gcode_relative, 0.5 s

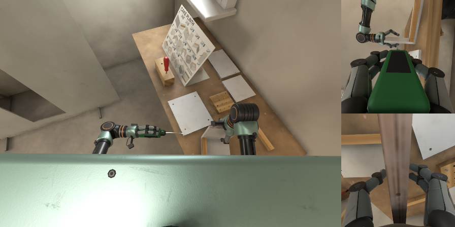R 325 -249 110, 0 0 -100, 100 -2 0, 46, tips 0 -32 145, 12 31 147, -12 31 147. L 321 71 111, -4 -100 -2, 0 2 -100, 35, tips 0 26 145, 12 -27 146, -12 -26 146. Base. Camera 113 2 786, 42 0 -91, 1 -100 0

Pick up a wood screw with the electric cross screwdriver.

T1 G91 G1 X-1.6 Y-98.5 Z16.7 A-0.7 B-0.7 C-1.1 S46.2
T2 G91 G1 X-6.8 Y26.1 Z52.8 A5.2 B1.9 C-1.6 S20.3
